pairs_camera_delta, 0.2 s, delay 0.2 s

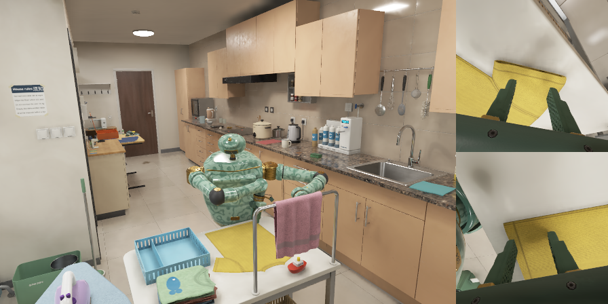R 161 403 1749, -16 98 13, 48 20 -86, 45. L 351 438 1547, -16 98 -9, 86 9 -50, 45. Base. Camera 824, -3 -97 -22

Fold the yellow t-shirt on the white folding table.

R: position x=+8 y=+4 z=+5 rotation rx=-0.3 ry=+2.5 rz=+0.6 | L: position x=+3 y=+8 z=-5 rotation rx=-1.0 ry=+1.0 rz=+0.5
